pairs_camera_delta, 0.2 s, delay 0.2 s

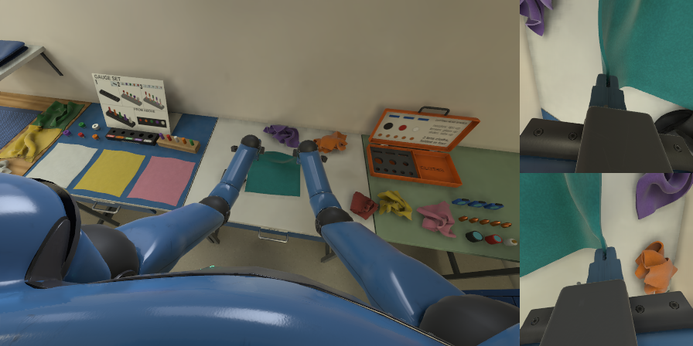R 204 -82 980, 8 4 100, 14 -99 3, 3. L -16 -105 996, 9 4 99, -16 99 -3, 3. Base. Head 10 58. Camera 1689, 0 -53 -85

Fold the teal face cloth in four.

R: position x=-5 y=+21 z=-24 rotation rx=+0.5 ry=-0.6 rz=-0.9 grip=+1 | L: position x=-6 y=+24 z=-28 rotation rx=+0.5 ry=+1.2 rz=+0.9 grip=+2 | base forward=+0 left=+0 turn_left=+0.0 | head pan=+0.1 tilt=+0.0
